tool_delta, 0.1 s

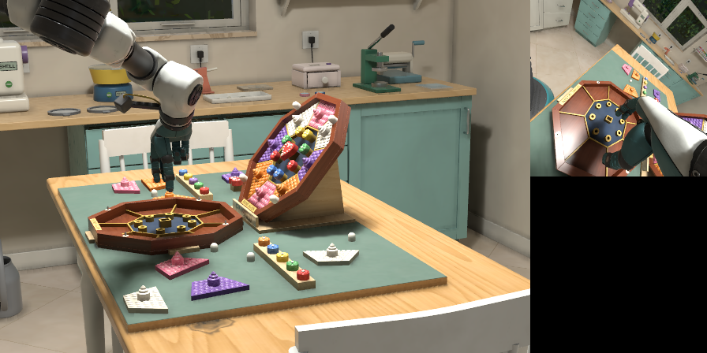R -204 410 1683, 0 100 -1, -30 1 95, 71, tips 15 3 124, 24 88 126, 6 90 125, -10 40 67, -21 39 60. Base. Camera 1331, 0 24 97, 100 2 0

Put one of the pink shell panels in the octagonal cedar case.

R503469512500500473478t500514500i500489500m500488500r500500500l500499500 B500500500
